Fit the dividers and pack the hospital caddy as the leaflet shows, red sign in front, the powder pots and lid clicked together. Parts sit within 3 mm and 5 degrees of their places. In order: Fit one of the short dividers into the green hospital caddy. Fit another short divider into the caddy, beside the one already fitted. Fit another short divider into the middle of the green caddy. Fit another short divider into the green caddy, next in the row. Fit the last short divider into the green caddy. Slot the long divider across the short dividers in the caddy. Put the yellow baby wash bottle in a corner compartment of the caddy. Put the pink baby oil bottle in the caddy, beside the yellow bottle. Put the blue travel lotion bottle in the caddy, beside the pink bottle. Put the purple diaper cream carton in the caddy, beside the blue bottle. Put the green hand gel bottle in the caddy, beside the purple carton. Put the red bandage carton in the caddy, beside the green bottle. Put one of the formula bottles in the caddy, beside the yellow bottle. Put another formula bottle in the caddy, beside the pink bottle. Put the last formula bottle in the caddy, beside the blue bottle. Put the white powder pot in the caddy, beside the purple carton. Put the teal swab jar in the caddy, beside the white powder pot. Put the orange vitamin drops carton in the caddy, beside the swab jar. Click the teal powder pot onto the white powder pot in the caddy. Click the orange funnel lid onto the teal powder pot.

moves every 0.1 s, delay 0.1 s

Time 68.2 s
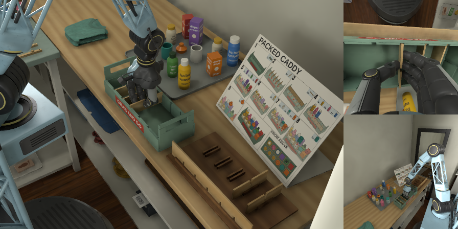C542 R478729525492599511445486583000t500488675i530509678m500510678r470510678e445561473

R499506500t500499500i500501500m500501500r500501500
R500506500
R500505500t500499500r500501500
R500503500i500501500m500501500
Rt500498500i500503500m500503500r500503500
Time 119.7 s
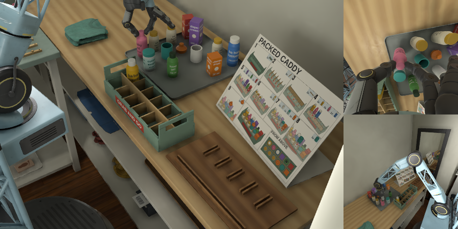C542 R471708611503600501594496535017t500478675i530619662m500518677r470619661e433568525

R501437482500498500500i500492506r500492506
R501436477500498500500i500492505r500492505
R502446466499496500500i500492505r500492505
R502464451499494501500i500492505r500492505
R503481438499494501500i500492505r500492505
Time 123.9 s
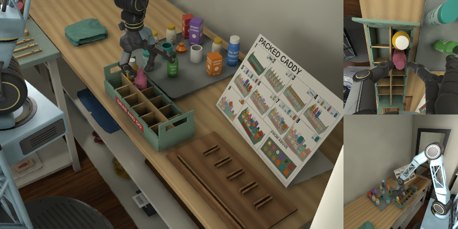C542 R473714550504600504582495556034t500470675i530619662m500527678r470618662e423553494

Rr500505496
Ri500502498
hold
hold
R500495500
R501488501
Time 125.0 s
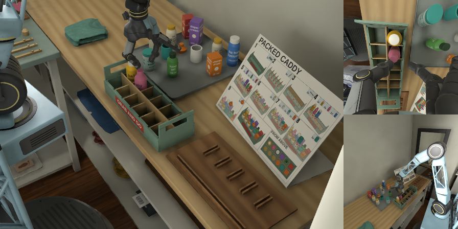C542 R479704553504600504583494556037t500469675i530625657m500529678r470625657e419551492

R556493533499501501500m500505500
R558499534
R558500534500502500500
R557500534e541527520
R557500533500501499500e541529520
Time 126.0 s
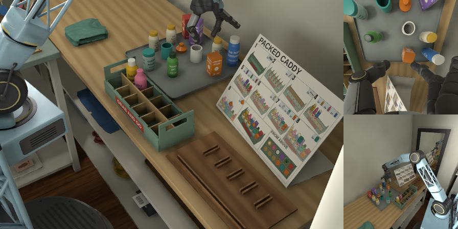C542 R535699585502600502585497552054t500460675i530625657m500537678r470625657e458578513

R552501531
R545503528500501499500
R539505523
R526508515
R513509508
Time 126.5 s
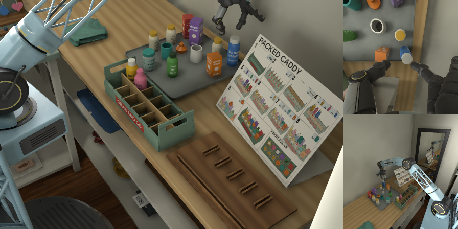C542 R560700599501600501586498551054t500460675i530625657m500537678r470625657e473601526

R505506504501500499500r500499500
R504505503r500500499
Rr500503497
Rr500506495
R502502502i500513489r500505495
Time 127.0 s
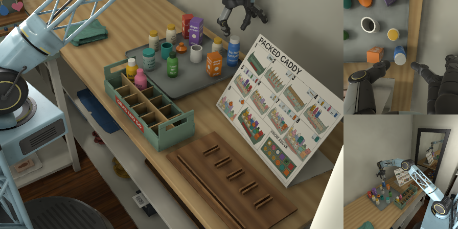C542 R563702601504600503586496551054t500460675i530616664m500537678r470619661e474604527

Ri500514487r500507494
Ri500516486r500507494
Ri500517484
Ri500520481r500507494
R503502503i500520480r500508493
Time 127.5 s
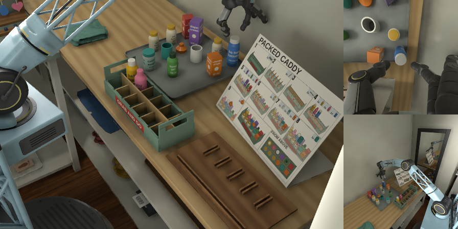C542 R563702600503600502586496551054t500460675i530617664m500537678r470620660e474604527

R503505502i500519482
R503510501i500517483r500509492
R503515500i500518482r500509492
R503520500t500502500i500510491m500498500r500505496
R504522501t500504500i500505496m500495500r500502498
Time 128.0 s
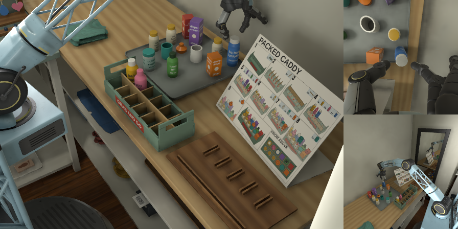C542 R562705600505600504586494551054t500460675i530622659m500537678r470625657e474603526

R505520502i500503497r500499500
R504518502t500504500i500503497m500495500
R502512502t500504500m500496500r500502498
Rt500504500m500496500
R501503501t500504500m500496500
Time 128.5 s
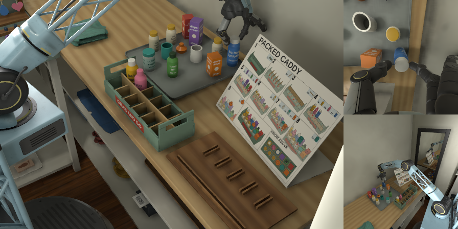C542 R563712600504600503586495551042t500465676i530618663m500531678r470621659e476606527

Rt500504500m500496500
Rt500504500m500496500
Rt500504500m500495500
Rt500504500m500501500
R501498501t500505499i500506495m500490497r500502499
R500493501t500514495i500503497m500476491r500497503
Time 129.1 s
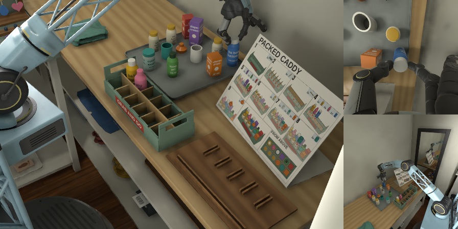C542 R563712600504600503586495551034t500470676i530617663m500527678r470621659e476606527

R498481499t500522491i500499501m500463483r500492506
R494468496t500523491i500496503m500464484r500492506e495486493
R488453491t500524491i500492506m500464484r500492506e489474487
R484445487r500492505e484466484
R476448480499500501500i500493505r500492505
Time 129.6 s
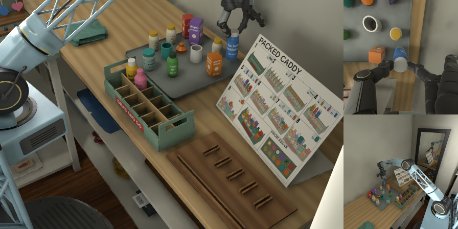C542 R561701598503600502586497551030t500472675i530614666m500525677r470613666e473601525

R466457474i500495503r500492505
R457473467499499501500r500492505
R451485462500499501500r500492505
R448495459i500496502r500494503
R447498458499499502500i500495503
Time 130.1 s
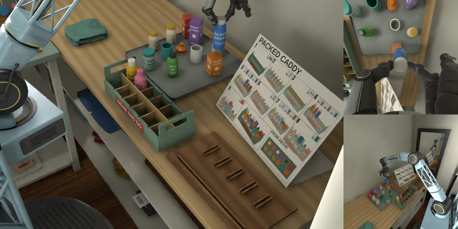C542 R544683585503600501586497552030t500472675i530606671m500525677r470601674e458578512

R447499458
R448499458499499501500i500496502r500498501
R447499458499499501500
R447499459
R448501459499499502500i500498501r500498500
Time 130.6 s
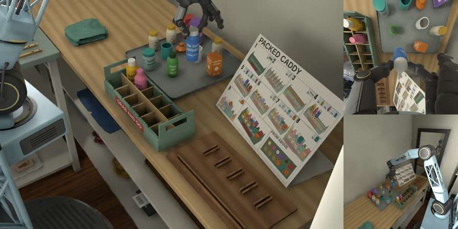C542 R517683565502600501585498553030t500472675i530600674m500525677r470597676e437559498

R448504459
R450510460500499502500
R452517463
R459521468499499501500
R467521474
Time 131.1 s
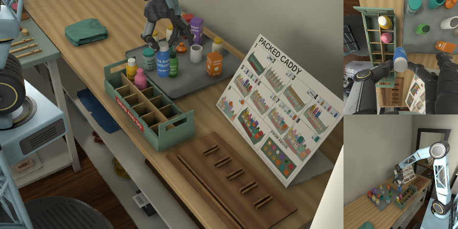C542 R491687545501600501584498555030t500472675i530598675m500525677r470594676e416550487

R479517483
R489513491
R496508497
R499504499
hold
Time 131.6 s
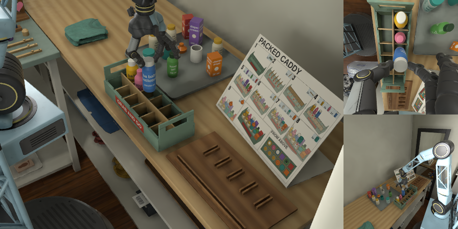C542 R481695538501600500583499555030t500472675i530598675m500525677r470595676e411548485

hold
hold
R499505500501499499500
R499511499502499498500
R498522499e513503500
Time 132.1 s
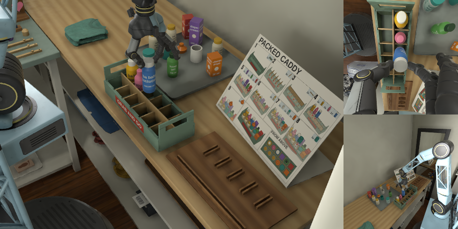C542 R481696537501600501583499555030t500472675i530598675m500525677r470595676e412548485

R500528500
R500529500
R500523500
R499515500
R500510499
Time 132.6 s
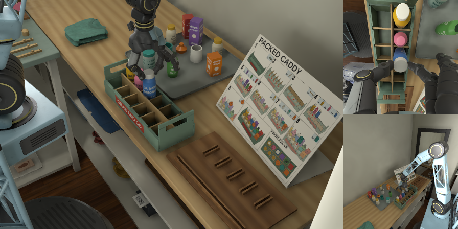C542 R481708537502600502583497556030t500472675i530598675m500525677r470595676e421551488

R500506500
R499503500t500518494i500499500m500472489
Rt500506498m500490497
R500500500t500499500i500501500m500500501
Ri500501500m500501500
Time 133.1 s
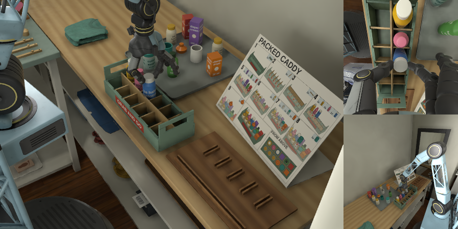C542 R481712537502600502583497556031t500471675i530597675m500526678r470595676e423552489

Rt500499500
Rm500500499
Rt500497500i500501499m500502500r500502499
Rt500494500i500510494m500506500r500511495
Rt500493500i500515491m500507500r500516491
Rt500496500i500519487m500505500r500521488
Ri500515489m500502500r500519487
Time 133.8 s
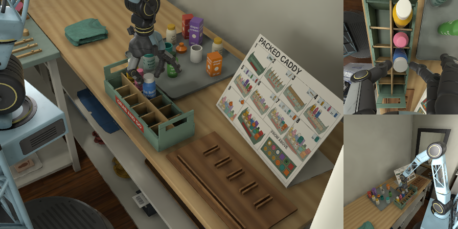C542 R481712537502600502583497556045t500464675i530609669m500533678r470606670e423552489

Ri500512491
Ri500507494r500506494
Ri500504496r500503497
Rr500503497
Rr500503497
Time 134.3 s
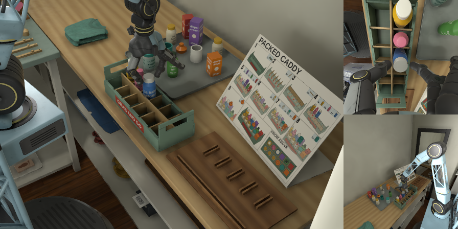C542 R481712537502600502583497556047t500464675i530623658m500534678r470618663e423552489

Rr500503497
Ri500501500r500504497
R500497500
R500491500
R502483504501499500500t500496500m500504500r500505496
R505475511500498500500t500493500m500507500r500505496
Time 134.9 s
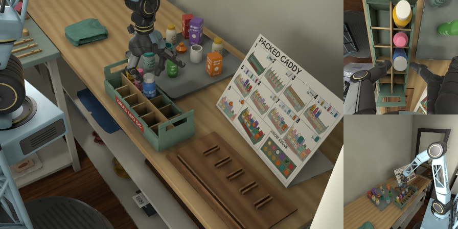C542 R481709537502600502583497556047t500464675i530625657m500534678r470620661e422552488

R512475526500496500500r500504496
R519481544500493500500
R525492556500491500500r500503497
R528497562500491500500r500503497
R528500563500491500500
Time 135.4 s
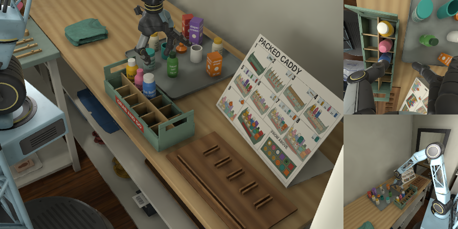C542 R490700556502600502577497564060t500457675i530625657m500540678r470621660e424553492

R528500564500490500500
R529501563500490500500
R528500563500490499500r500503497
R528500563501490499500
R528500564501490499500e531533533
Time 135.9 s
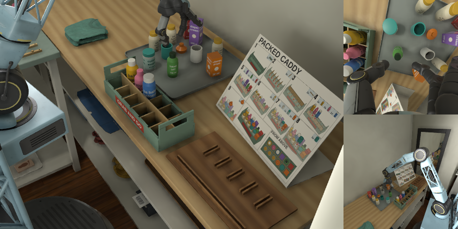C542 R504700588501600501565498576060t500457675i530625657m500541678r470620661e442566508

R529500563501491499500r500503497e530536534
R528501564501491499500e527539537
R527500563501491499500r500503497e524542539
R526500561500490499500r500506494
R525501556500491499500
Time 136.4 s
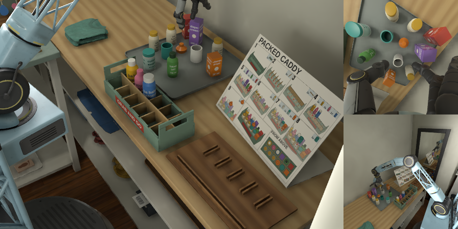C542 R518700619500600502552498586060t500457675i530625657m500541678r470618663e457585527

R521504549501492499500
R516507537501495499500
R509509521501497499500
R504508509
R501504502
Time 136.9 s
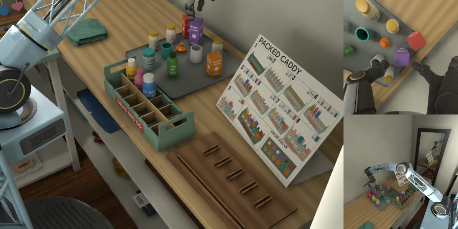C542 R526703638500600501543499590060t500457675i530625657m500541678r470619662e463605543

R501502500
hold
hold
hold
R501503500
R501508500500499500500
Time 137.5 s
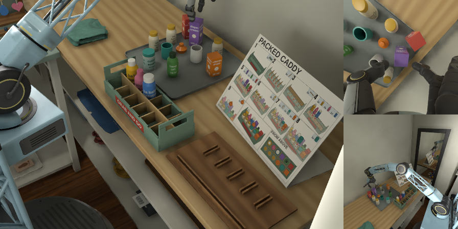C542 R527704638501600502543498590060t500457675i530625657m500541678r470619662e464606543

R502513500
R502516500t500501500m500499500
R501516500t500504500m500495500
R500515500
R500513500t500504500m500495500
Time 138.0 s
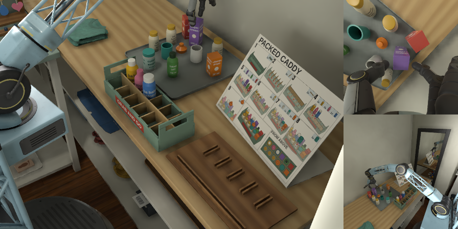C542 R528710638501600502542498591058t500458675i530625657m500540678r470619662e465609544

R500510500t500504500m500495500
R500506500t500504500m500495500
Rt500504500m500495500
Rt500504500m500495500
Rt500504500m500495500
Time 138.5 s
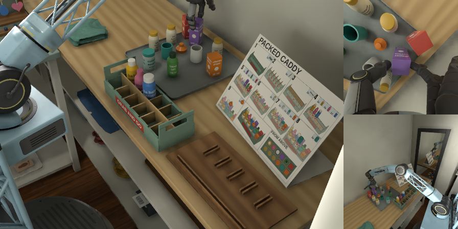C542 R527715638501600502542498591046t500463675i530625657m500532678r470619662e466610545

Rt500504500m500501500
R500497499t500504499i500499501m500493498r500505495
R500492498t500513497i500496503m500478493r500502498
R498482494500501500500t500521493i500492506m500464486r500498501
R495472486500502500500t500523492i500492507m500463485r500495504
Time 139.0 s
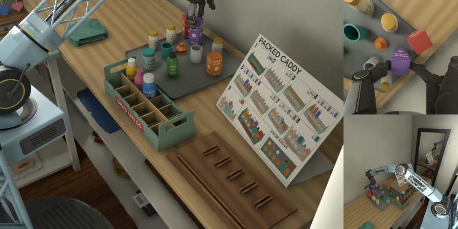C542 R528713638501600502542498591039t500466676i530622659m500529678r470618663e465609544

R492462477500503500500t500525491i500492506m500463484r500495504
R490453469500504500500i500492506r500497502
R489447465500505501500i500492506r500497502e486455466
R488445461500506501500i500497502e483455463
R487450457500506501500r500497502e480456462
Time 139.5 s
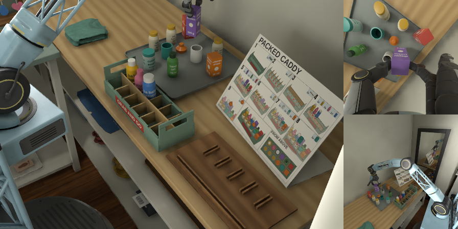C542 R523692624501600503548497588037t500467675i530607671m500528677r470610669e460592533

R484457451499507501500e475457461
R482466445499508501500i500499501r500497502e473458459
R481477440499508501500
R479487437499508501500
R479494435499509501500
